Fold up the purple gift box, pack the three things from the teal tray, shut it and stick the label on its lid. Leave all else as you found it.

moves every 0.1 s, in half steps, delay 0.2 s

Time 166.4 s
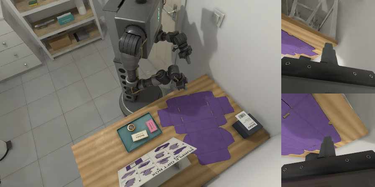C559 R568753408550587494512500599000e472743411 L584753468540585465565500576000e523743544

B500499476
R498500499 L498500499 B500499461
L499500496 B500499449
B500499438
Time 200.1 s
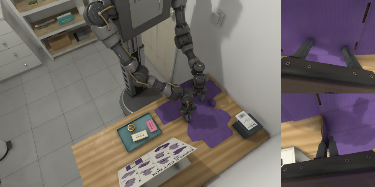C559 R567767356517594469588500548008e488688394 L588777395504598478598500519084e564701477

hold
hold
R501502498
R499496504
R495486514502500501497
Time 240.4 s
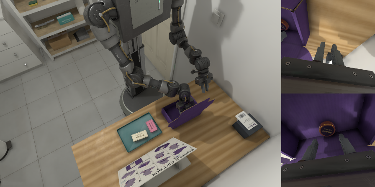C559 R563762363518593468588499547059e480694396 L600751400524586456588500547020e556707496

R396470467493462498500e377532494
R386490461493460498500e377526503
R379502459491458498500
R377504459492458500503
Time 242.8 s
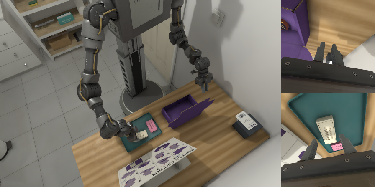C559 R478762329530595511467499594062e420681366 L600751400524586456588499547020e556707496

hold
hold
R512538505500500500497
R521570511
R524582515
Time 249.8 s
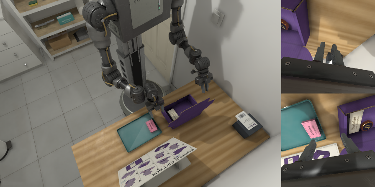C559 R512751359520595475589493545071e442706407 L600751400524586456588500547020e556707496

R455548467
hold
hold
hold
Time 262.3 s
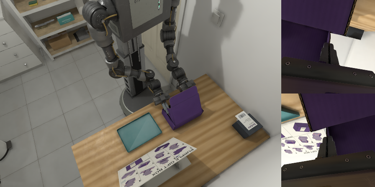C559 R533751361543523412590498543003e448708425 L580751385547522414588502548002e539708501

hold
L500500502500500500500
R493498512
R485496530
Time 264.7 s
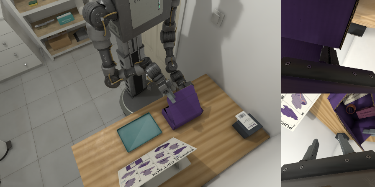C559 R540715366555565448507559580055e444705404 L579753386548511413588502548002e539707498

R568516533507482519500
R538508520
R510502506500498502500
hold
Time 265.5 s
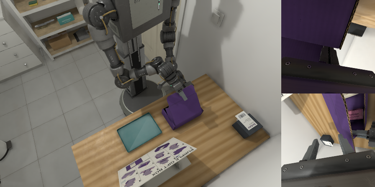C559 R553718372551576460481555581055e461702400 L579753386548511413588502548002e539707498

R489530523505494519500
R490534519506496523500
R490544517506496525503 L501500498
R494548510505496528503
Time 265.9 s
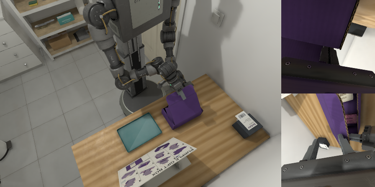C559 R552722376546581464474552582054e461700397 L579753387547510412588502548002e539707498

R499554504505496528500
R503550495505498528500
R506550490506498527495
R509544486506498527500
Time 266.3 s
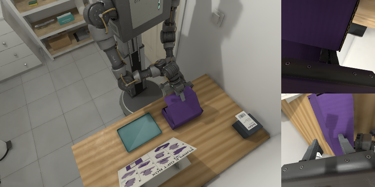C559 R551730378532589467464543583057e466698393 L579754386547510412588502548003e539707498

R510540483504500524492
R508538484495500514500
R506534484488500501494
R505526485482500494500
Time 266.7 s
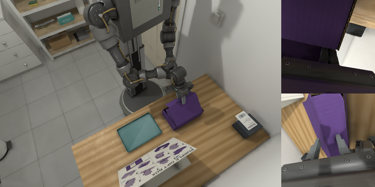C559 R553738375517594471457534584044e474697397 L579754386548511413587501549003e539707498

R505516485481500490500
R505510486486500493500
R502508491
hold
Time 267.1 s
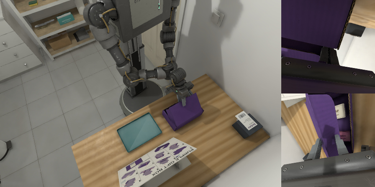C559 R554741373521590461458544579038e474698400 L580754386549512413587501549003e539707498

hold
hold
L497498503496502501512
hold
hold
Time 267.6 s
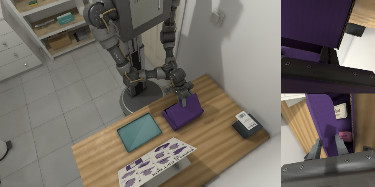C559 R554742372521589460458545579038e473698400 L580754386548512413587501549003e539707498

hold
hold
hold
L494502510
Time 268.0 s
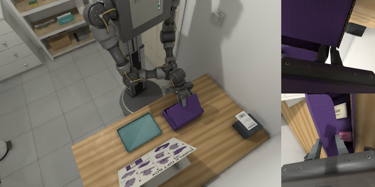C559 R554742372521589460458545579038e473698401 L579753386548511413588502548015e539707498

L486502526
L475502549
L469496567
R500508498500498500494 L477490575500508500500
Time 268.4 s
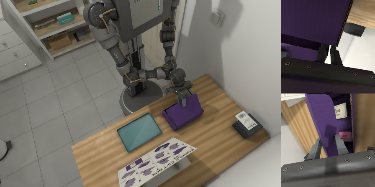C559 R554742372521589460458545579038e473698401 L578754389548511413588502548015e538707500

R498516499498494499500 L503482573500520498500
R495528503495494497493 L532476550496522509504
R492536510 L558472509491512525500
R490540517495500497490 L567468472489500540506
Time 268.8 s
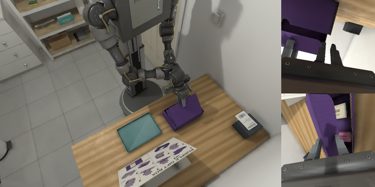C559 R554743372523589460457546577034e472699402 L575751403541511409591502541015e538707516

R489544515495500497490 L574468456490494544500
R486540520505500503526 L572468456490494545505
R485532522519500512500 L573468460488492546500
R486522526531500517538 L575468462489490548504
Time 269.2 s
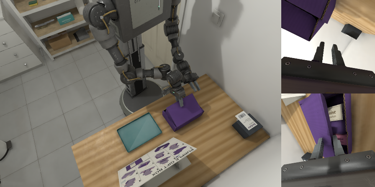C559 R552750375525587457457550575026e468702408 L588746399537514408588527540027e547707519

R487520524533500517500 L575470460489490548500
R487524522526500514519 L574470458489490548505
R488532519517500510500 L572470458488490546500
R490540517 L573470460489488548504
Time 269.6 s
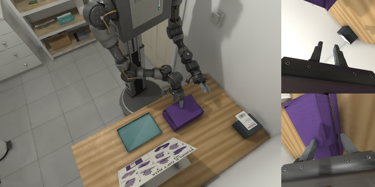C559 R550754380516595473453531582074e470702412 L602740391537519409572555541036e553708512

R493546512 L575470460489488548500
R498538507 L575472460489486548500
R500520502 L575472460490486544500
R500494502 L573474460490486544500
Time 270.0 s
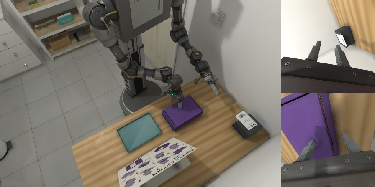C559 R548761382513597477452526584077e471703417 L616734383538524410548578541040e559707502

R500470500 L574474458490488544500
R502446500 L575474460490486544500
R502434500 L575474460490486544500
R499436488491506481487 L573476460488484544500
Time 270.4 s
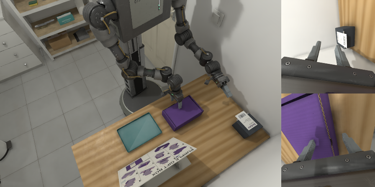C559 R548759382513597477452526584076e471703417 L630729376538528412519591538040e566704491

R495440468473518447500 L572476458488484544500
R491440453464524420476e371536562 L558480468490486535500
R487436444466524409500e354532588 L531486484
R488430439481516410488e360516550
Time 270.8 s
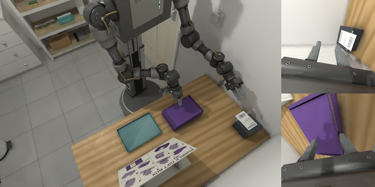C559 R548747379530590467464543583057e464704411 L644725368538533414489594531040e575698477

R490432441497504418500e374502497
R496432439518492430487e398492442
R496436439535484447500e430482406 L501502496
R497432437551482463488e461468370
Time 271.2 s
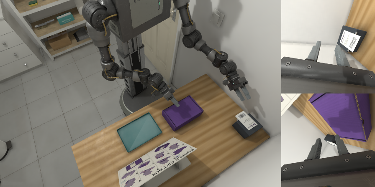C559 R546735368567559455501560580032e439707420 L646723367538533414484594529040e578695474

R495432437559480480500e492454344
R495430437567482496487e522436326
R493432436571484512500
R492444448559490517500
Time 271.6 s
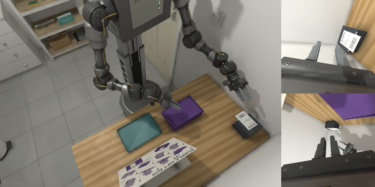C559 R546722356583552480502532595007e431703399 L646723366538534414484594529040e578695474

R493468471536494512500
hold
hold
hold
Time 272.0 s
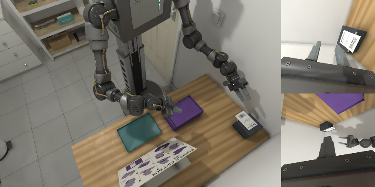C559 R545714348579561504496500600000e438690373 L646724366538534414484594530040e577696474

hold
hold
L502502500
L502500501
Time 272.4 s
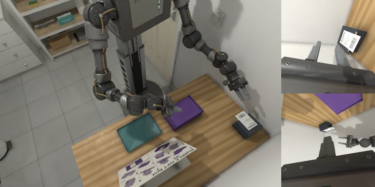C559 R545713348579561504495500600000e438690372 L646723366538533414484594529040e577696474

hold
hold
hold
hold
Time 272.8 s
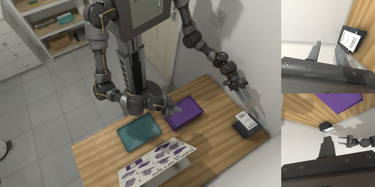C559 R545713348579561504495500600000e438690372 L647723367538533414484594529040e578695474

R500508500e502508500 L500506500e505508503
R500520500e502520500 L500520500e505520503
R500536500e500536500 L500536502e502536501
R500550500e500546500 L500550500e500544500
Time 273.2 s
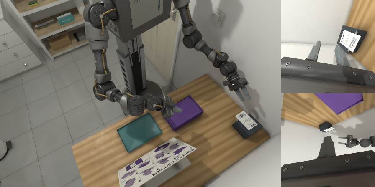C559 R545714348579561504495500600000e438690372 L647724366538534414484594529040e578696474

R500558500e499550502 L500558500e500548498
R500558500e499550504 L500558500e501546498
R500548500e500548502 L500550500e500546500
R500548500e500548500 L500546500e500546500
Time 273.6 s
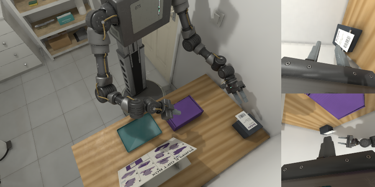C559 R545724348579561504495499600000e438698373 L647734367538533414484594529040e578703474

R500546500e500548498 L500544500e500548500
R500548500e500548498 L500546500e500548500
R498546500e500548500 L500546500e500548500
R498544500e502546500 L500546500e500548500
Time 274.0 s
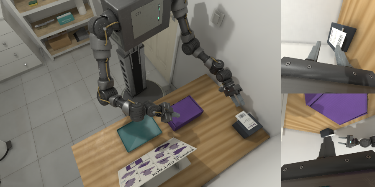C559 R545733348579561504495500600000e438707373 L647743367538533414484594529040e578712474

R500546502e502548500 L500548500e500548500
R500544502e501546498 L498544500e500548500
R500536500e501544496 L500536500e499548502
R500522500e501530494 L500522500e499536502
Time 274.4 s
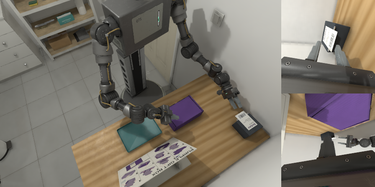C559 R545742348579561504495500600000e438716373 L647752366538533414484594529040e578721474

Re503514495
hold
hold
hold
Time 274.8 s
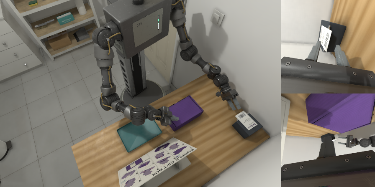C559 R545746348579561504495500600000e438722372 L647756366538534414484594529040e578728474

hold
L510510481500500502500
L518516465500500502492
L522516456
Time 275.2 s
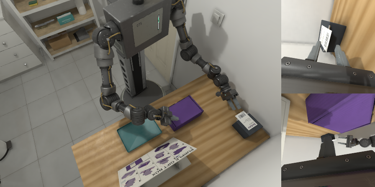C559 R545746348579561504495500600000e438722372 L647756366538534414484594529040e578728474

L519510460502500500472
L513500476
L506492490500500500481
L502492501
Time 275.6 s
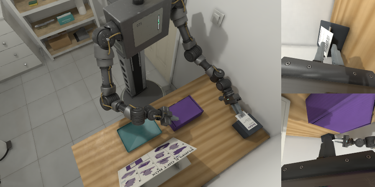C559 R545746348579561504495500600000e438722372 L651759359538534414483594530013e583722466

L500492502
hold
L499498502
L499486502
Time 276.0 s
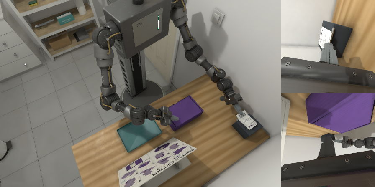C559 R545746348579561504495500600000e438722372 L651757358538534414483594529000e584721465

L495466505502498501500
L483438514511492504500
L463420525520486507500
L433426537525480510500
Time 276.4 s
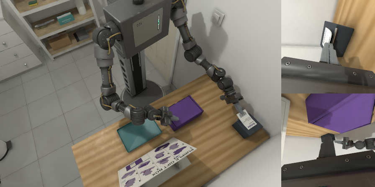C559 R545746348579561504495500600000e438722372 L651753359538535415482594531000e583722466

L410450544525480510500e429536521
L392478546521482511500e431536531
L388490547518484508500
R500500500 L382498549514488509500
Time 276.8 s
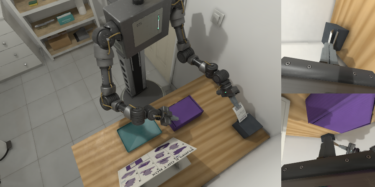C559 R545746348579561504495500600000e438722372 L638741366545550426473587542000e572728469

L383500551510490508500
L381500553
L381500553501496504500e485518549
L380502555497500503500e477516549
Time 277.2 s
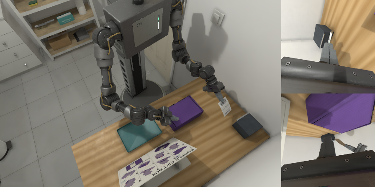C559 R545746348579561504495500600000e438722372 L616740375548558434465581546000e562734476

L378502556494502501500e458518547
L376502550491506498500e435518546
L374502540488508495500e423516549
L374506516486510493500e424512545
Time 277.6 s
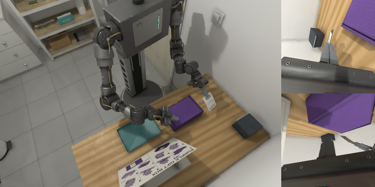C559 R545746348579561504495500600000e438722372 L593740386546557432464582544000e557737486

L378508490486510491500e436506532
L384512460483512490500e452500514
L391512442483514488500e467498498
L395514432482516486500e474496486
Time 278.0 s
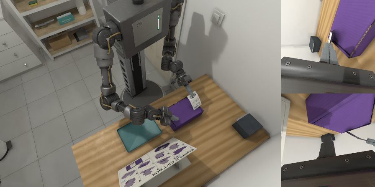C559 R545746348579561504495500600000e438722372 L570741388544549425470587539000e543740494

L402512435483516488500e478496478
L434508456487510491500
L471504480
hold
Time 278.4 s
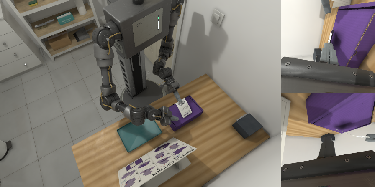C559 R545746348579561504495500600000e438722372 L550743376540536416481593531000e537739492

hold
L502500501500502500500
hold
hold
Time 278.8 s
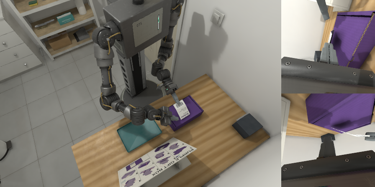C559 R545746348579561504495500600000e438722372 L549744375540534415482594530000e536739491

hold
hold
hold
R500498502
L500498500
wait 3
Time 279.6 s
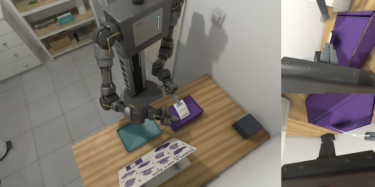C559 R545746348579561504495500600000e438722372 L549743375540534415483594530000e537739491

R515504511 L499524502
R532510523499498502500 L497546503
R553520535 L497556505
R565526538 L499546504
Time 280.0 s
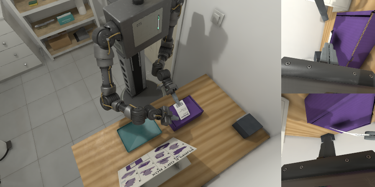C559 R546746349579561504495500600000e439722373 L549746375540534415483594530000e537739492

R555532534 L499536506
R539534524 L497526505
R517534512
R505528505
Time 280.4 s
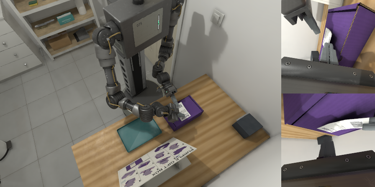C559 R557751356578562505494500600000e447725376 L548754376540534415483594530000e537739494

R500526500
R500522500 L498500500500500500510
R500516500 L498496500
L497492505500500500511
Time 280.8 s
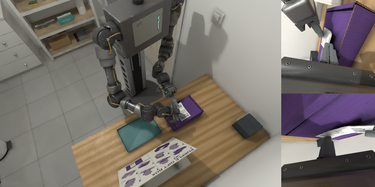C559 R558757357578562504494500600000e449726379 L548755376540534415483594530000e537739495

L495490512
L489490521500500502508e498502517
L477484540e489502533
R498510500500500502500 L469478559500500500505e480502546
